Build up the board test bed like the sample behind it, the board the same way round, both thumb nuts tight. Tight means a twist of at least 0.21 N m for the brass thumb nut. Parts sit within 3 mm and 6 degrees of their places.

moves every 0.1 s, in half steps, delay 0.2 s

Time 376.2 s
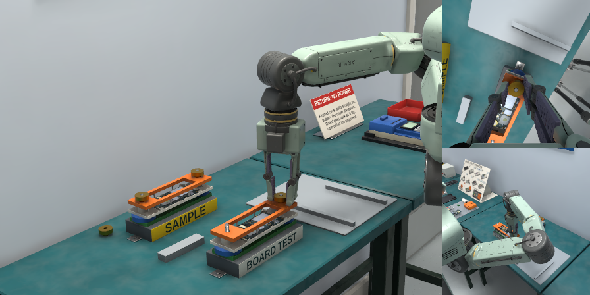C519 R526629551500600500594500465034e610570585

hold
hold
hold
R498476500500494500503
R492452500502482502506
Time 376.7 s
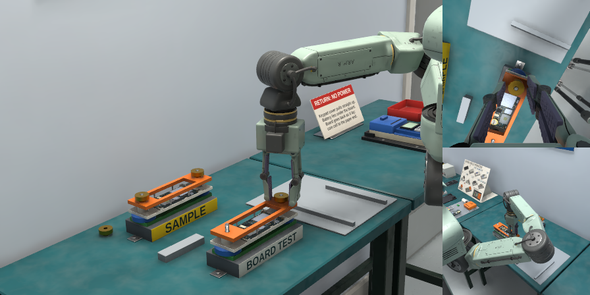C519 R526629551500600500594500465041e610570585

R469444502505458507500
R444450505506434509500
R419468506508414510500
R405490506512406511500
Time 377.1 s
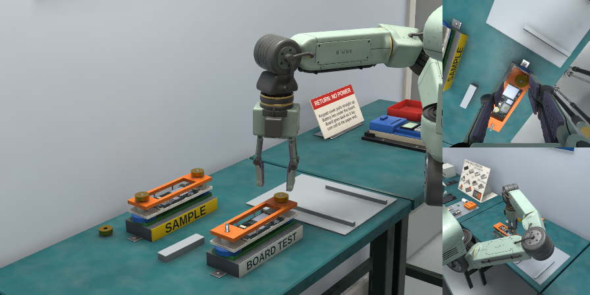C519 R520619551495600502600505494047e605569585

R399500506516402511500e414540513
R395502506518400512500e417536508
R395502506522402511500e422528501
R395500506524400511500
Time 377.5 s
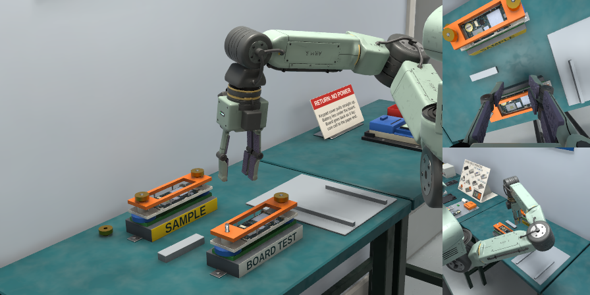C519 R499617553486599505579508560047e587576588

R395500506527400509500
R394500508531402508503
R397500506533404507500
R397502506535404507500
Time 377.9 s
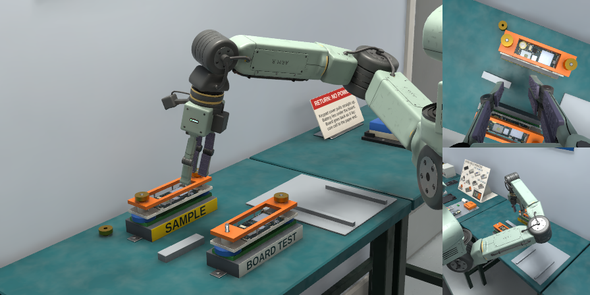C519 R477617554475596509518495598047e572580586

R398502508538406505500
R396504508540406504500
R401514507535414499500
R409530508527428489500
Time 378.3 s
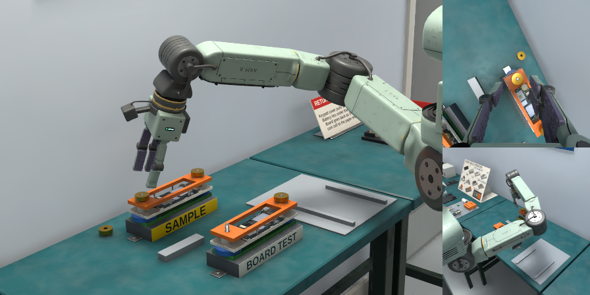C519 R452618556464592513446468577050e558581581

R431550511511454478500
R453564511496480469500
R469570512489496465500
R473568511489500465500
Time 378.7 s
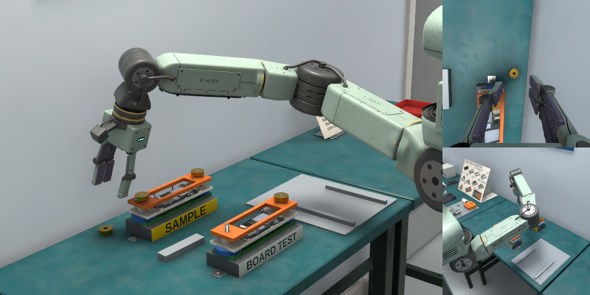C519 R439629558479597508421478557050e542584572

R478560508490500469500
R483548505493500476500
R491526502496500487500
R498508502
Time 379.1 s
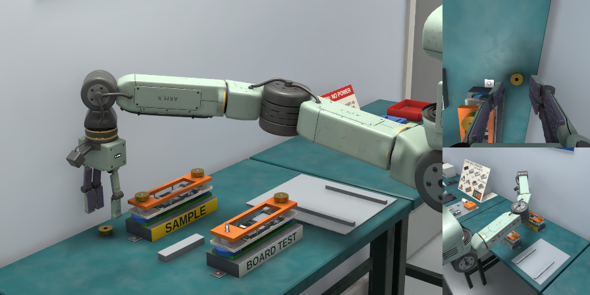C519 R435639559498600500418499558050e526590558

hold
hold
R500514500
R500526500
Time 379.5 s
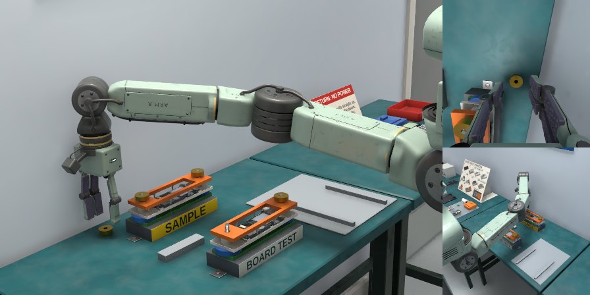C519 R435641559500600500418500558050e524591556

R500532500
R500530500
R500520500
R500510500
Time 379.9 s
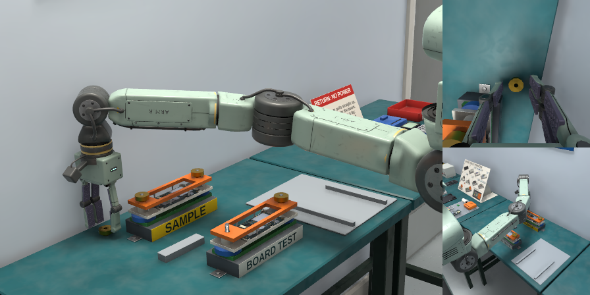C519 R435647559500600500418500558050e525593557

R500504500
hold
R500500500500502500472
R500500500
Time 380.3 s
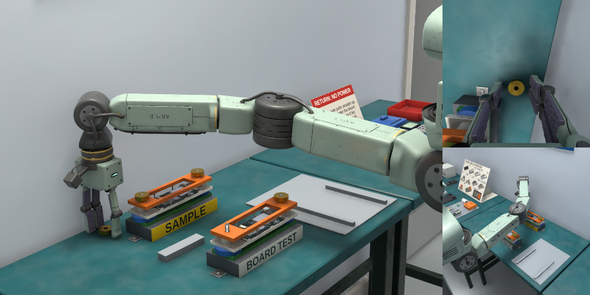C519 R435648559500600500418500558050e525594558

R500500500500500500500
hold
hold
hold
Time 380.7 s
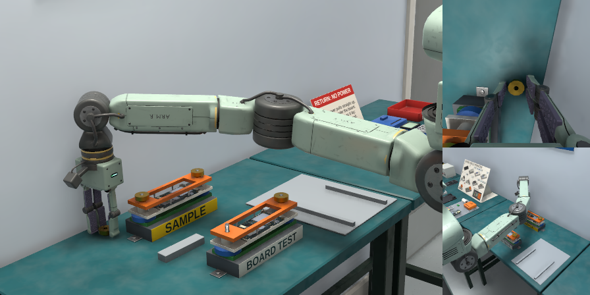C519 R435648559500600500419500558029e525594558

hold
R500500500500500500492
hold
hold
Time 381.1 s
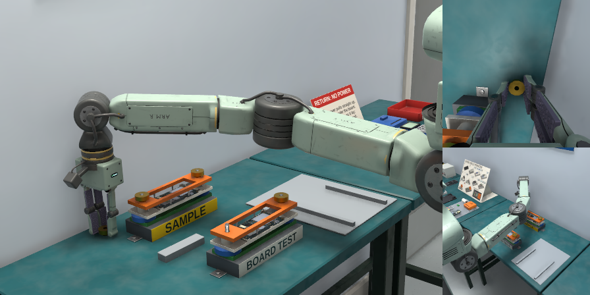C519 R435648559500600500419500558028e525594558

hold
hold
R500474500500498500500
R502444498500492500500
R511414494500482500500
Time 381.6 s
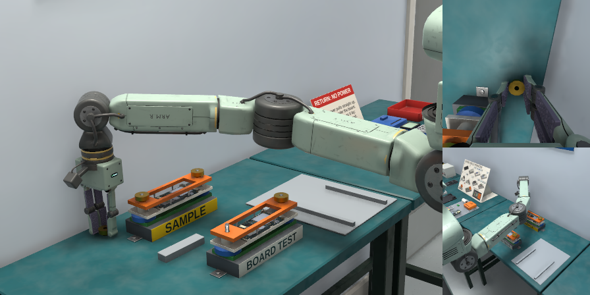C519 R435646559500600500418500558027e525593557

R521400486500470500500
R539400477500452500500
R553412468500436500500
R562432463500428498500
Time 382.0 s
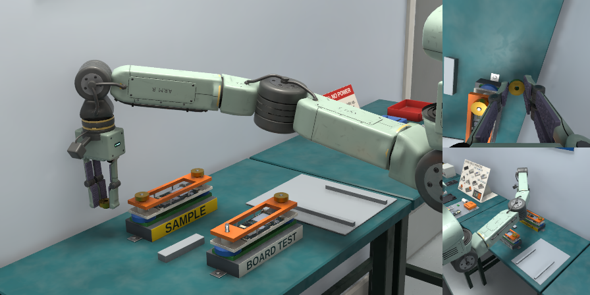C519 R441624556499600501405499532027e528584559

R565450460498426498500
R565468460498426498500e546476534
R567478458498424498500e549478532
R567484458498426498500
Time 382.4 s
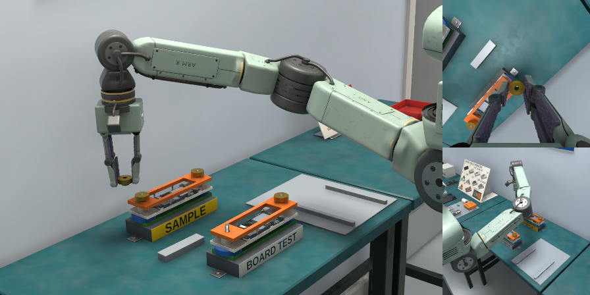C519 R453615548499600501401499485027e539577567

R567488458498424498500
R567488458500424498500
R567488458500426498500e541482520
R567490458498426498500e541478518
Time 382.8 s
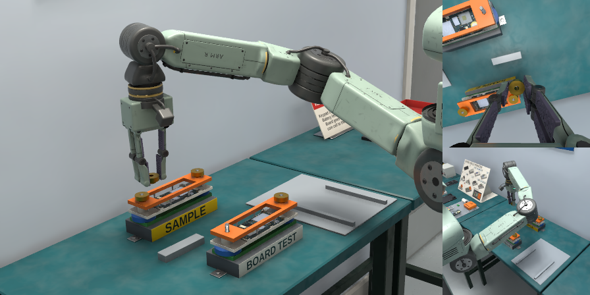C519 R467612540499600501424500435027e548576573

R569488459498424498500
R567490458498426498500
R567492458498426498500e528498514
R567498458498424498500e532490513
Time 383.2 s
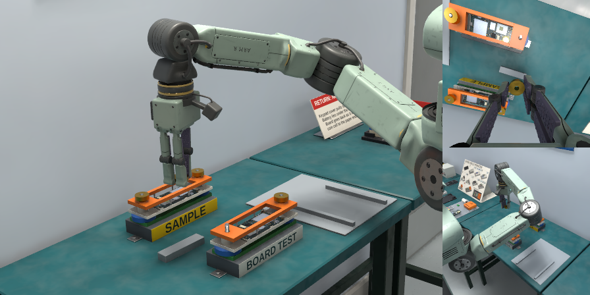C519 R482609531499600501469500405027e555573577

R565510460498428498500e524506513
R556540466498438498500e513532517
R544564472498450498500
R526566483498468500500
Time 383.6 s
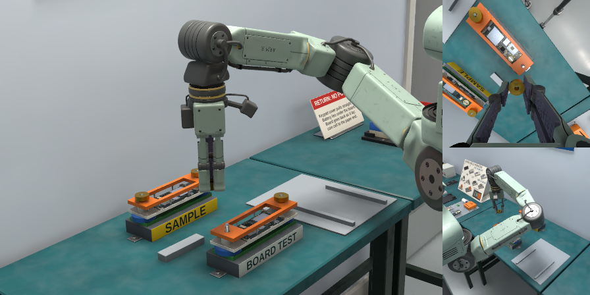C519 R496614522500600501524501403027e561575580

R512554492
R503532496500496500500
hold
R500500500500500500500
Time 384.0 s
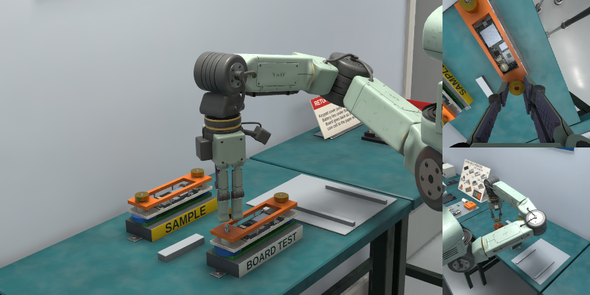C519 R499623520500600500534500406027e561582583

hold
hold
hold
R500504500
R500508500
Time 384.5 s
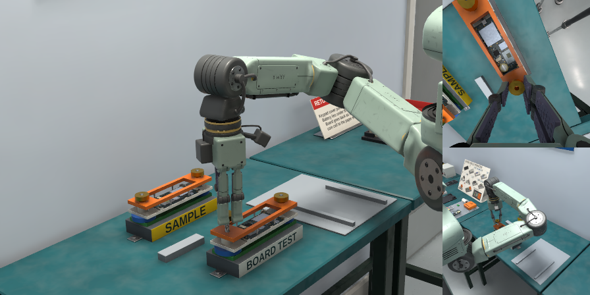C519 R499624520500600500534500406027e561582583

R500510500
R500508500
R500508500
R500508500
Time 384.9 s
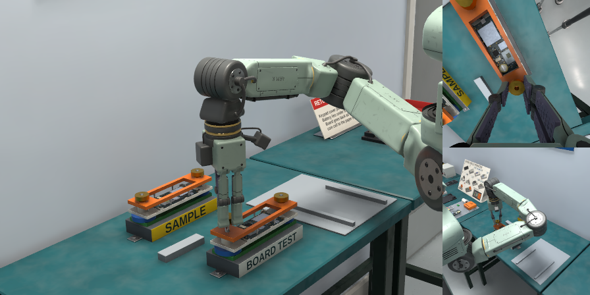C519 R499625520500600500534500406027e561583583

hold
hold
hold
R500506500500500500490
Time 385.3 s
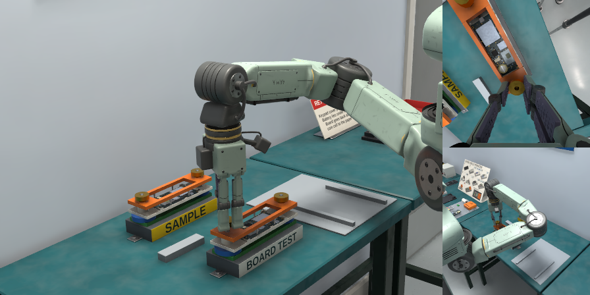C519 R499626520500600500534500406027e561583583

R500512500500508500500
R500510500500550500500
R502504500500596500500
R502504500500618500500
R502504500500622500500
